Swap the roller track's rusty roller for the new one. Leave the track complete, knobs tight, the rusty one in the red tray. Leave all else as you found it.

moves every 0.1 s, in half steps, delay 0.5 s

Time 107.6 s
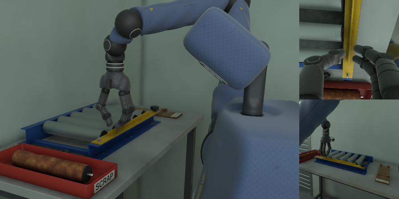C512 R469579526500600500592500460025t500475676i515523678m485523678e574474562

R424500443e406508503
R427504446e409518509
R439516456e417530521
R456530466e423548538
R474544478e435560552
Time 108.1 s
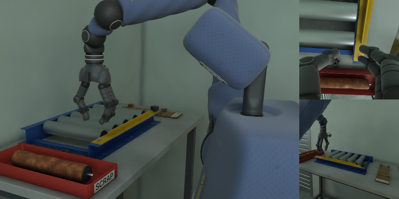C512 R452573515501600501592500460047t500464677i515534678m485534678e556464552

R486552487e455548540
R494542491
R498526492
R499510496
hold
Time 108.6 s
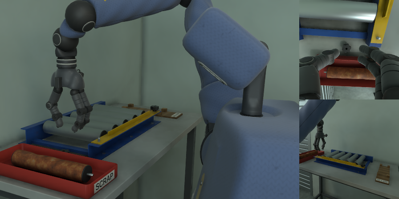C512 R435577503500600501592500460048t500464677i515534678m485534678e532469553

hold
R501498498
hold
hold
R501502496500492500500
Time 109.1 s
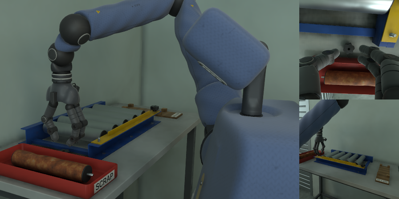C512 R432587501500600500592500460048t500464677i515534678m485534678e524475557

R501508496500482500500
R499520496500474500500e483526523
R499528494500470500500e474542536
R499532496500476500500e478536528
R501526496500486500500e487522516
R503520497500494500500
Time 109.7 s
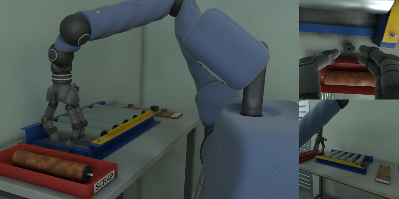C512 R432587501500600500592500460048t500464677i515534678m485534678e524475557

R501516498
R501510498
R501506498
hold
hold
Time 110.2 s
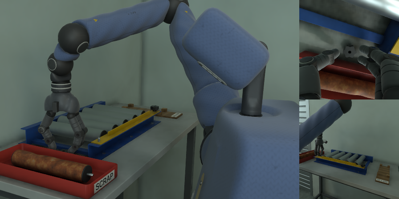C512 R431595500500600500598500482048t500464677i515534678m485534678e519481562

hold
Rt500508500i500492500m500491500
Rt500512500i500489500m500487500
Rt500512500i500489500m500487500
Rt500501500i500499500m500498499
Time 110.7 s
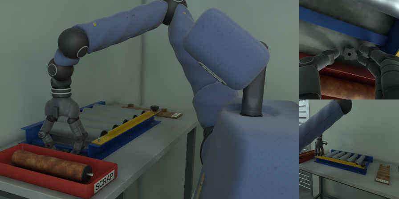C512 R432598500500600500598500483048t500464677i515534678m485534678e518482562

Rt500507498i500495499m500494498
Rt500517493i500488496m500487495
Rt500526489i500481493m500481493
Rt500523490m500481493
R501492498t500523490i500481493m500480493
R501486498
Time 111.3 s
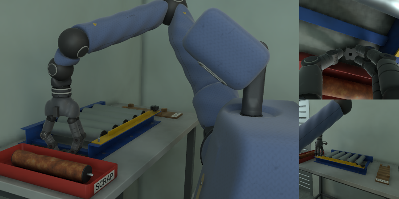C512 R432598500500600500598500483028t500474677i515525678m485524678e518482563

R501470498500498502500
R502452500500494502500
R506436500500486500500
R512426499500476500500e532476488
R519432501502460500500e535478491
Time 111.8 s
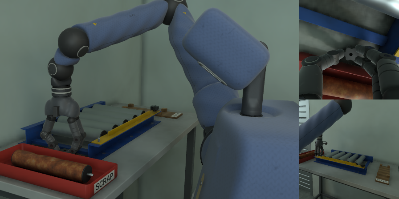C512 R432597500500600500598500483023t500477675i515523677m485522677e518482562

R527450501502444500500
R532470504500430498500
R538484505500420498500
R541494506500416500500e536502512
R540496504500414500500e534506514
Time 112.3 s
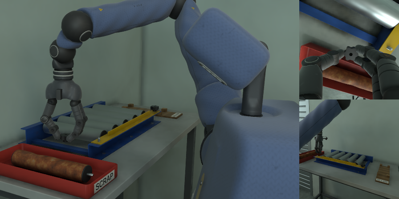C512 R433585500499600500600501493023t500477675i515523677m485522677e525477560

R540496504500414498500e536504512
R540494504501414498500e537502507
R540494504502412500500e537504509
R540496504500414500500
R541496506500414500500
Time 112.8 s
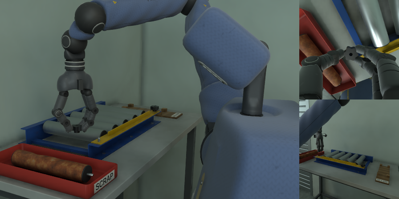C512 R443577502499600499578501562023t500477675i515523677m485522677e536474560

R541496506500414498500
R538494505500416498500e534508512
R536494503500418498500e533510514
R532496502500430500500e530510511
R523496500502450500500e522506507
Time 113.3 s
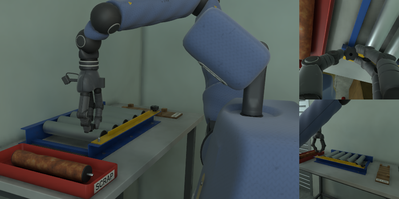C512 R453577504500600500509500600023t500477675i515523677m485522677e546474562

R515496500502472500500e512504505
hold
R501498498500498498500
hold
hold
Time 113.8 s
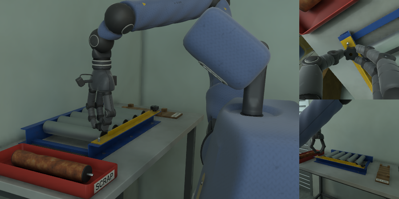C512 R463576506500600499442500581023t500477675i515523677m485522677e556475564

R499498494
R495502489500498502500
R490506484500494502500
R489510482500492500500
R490514484500494500500
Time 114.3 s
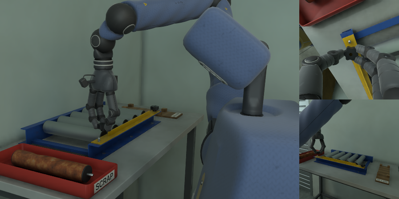C512 R463576506501600500435501576023t500477675i515523677m485522677e557475564

R495516489
R499514494
R501512498i500480493m500481493
R501510498
R501510498
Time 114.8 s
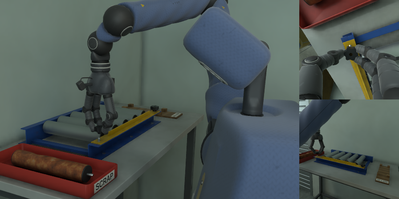C512 R461579503501600500432500573023t500477675i515523677m485522677e554474563

R501506498
R501502498500506500500
R501500496500538500500
R499500494500574500500e495512512
R499500496500592500500
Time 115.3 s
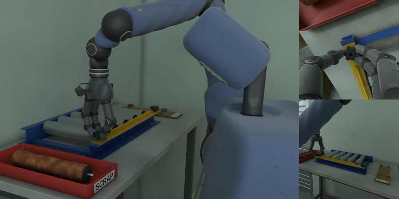C512 R460583503500600500431500573023t500477675i515523677m485522677e551475563

R499500496500594500500
R497500497500596500500e494512510
R497500497500596500500
R498500499500596500500
R498500499500596500500e495512514
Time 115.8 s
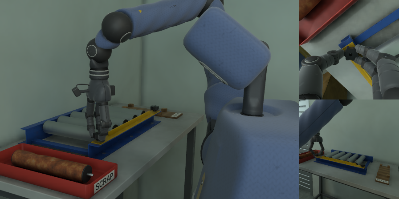C512 R460584502500600500454500589023t500477676i515523677m485522677e550476564

R498500499498596500500
R500500500498598500500
R500500500500600500500e497512511
R500500500500600500500
R500500500500600500500e497514513
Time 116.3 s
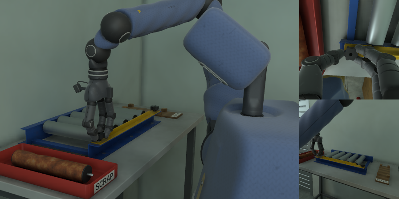C512 R460584502500600500539500592023t500477676i515523677m485522677e549477565

R500500500500602502500
R502500501500602502500e499516513
R502500501500600500500
R502500500500596500500
R504500499500596502500e500512508
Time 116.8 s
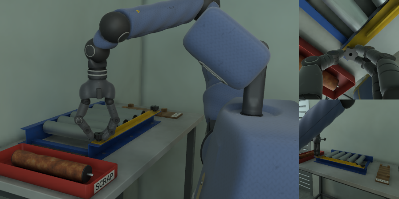C512 R459584503500600500598500518023t500477676i515523677m485521677e548478566

R504500499500596502500
R504500499500596500500e499514511
R504500499500596500500
R506500499502596500500e499512511
R505500497502596500500
